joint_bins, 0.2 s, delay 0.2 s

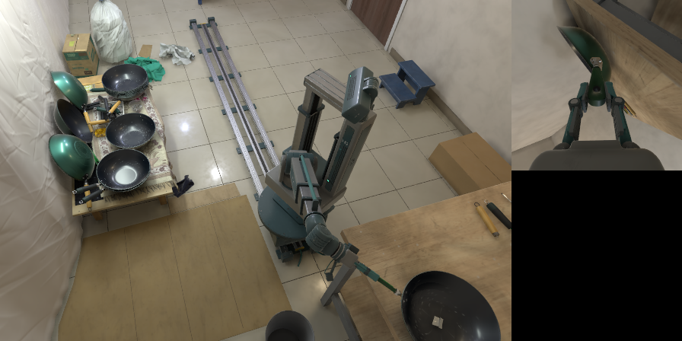R joints -48 117 81 81 61 -77 -113, 346 610 654, -34 88 -32, -39 -44 -81, 26. Torso joints 214. Base. Camera 997 644 1827, -43 -43 -79, -75 66 5

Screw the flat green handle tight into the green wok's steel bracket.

128 128 128 128 127 129 219 0 128 128 128 128
